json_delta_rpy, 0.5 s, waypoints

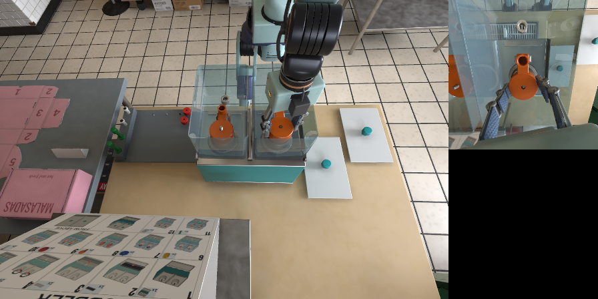R 533 -42 278, 0 0 -100, -24 97 1, 65. Base. Camera 827 -144 780, -41 -8 -91, -4 100 -7

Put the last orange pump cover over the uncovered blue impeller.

{"arm": {"position": {"x": 0.6, "y": -1.4, "z": -15.9}, "rotation": {"roll": -0.1, "pitch": 0.0, "yaw": 0.0}, "grip": 0.40}, "base": {"forward": 0.0, "left": -0.3, "turn_left": 0.0}}
